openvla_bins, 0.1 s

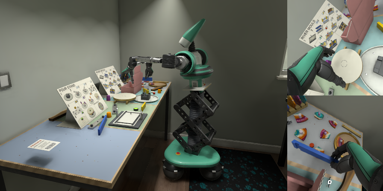R 29 -193 2133, -24 95 19, 33 -10 94, 6, tips 15 35 124, 24 56 125, 7 56 125, -10 41 57, -21 40 52. L -128 -123 1679, 0 96 28, 63 21 -74, 96, tips 15 12 123, 21 -106 124, 4 -106 125, -13 -107 122, -28 -104 102. Base. Camera 546, 0 -96 -29

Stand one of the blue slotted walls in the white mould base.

130 107 124 128 128 128 0 128 128 128 128 128 128 128 128 128 128 128 128 128 128 128 128 128 128 128 128 128 255 128 128 128 128 128 128 128 128 128 128 128 128 128 128 128 128 128 128
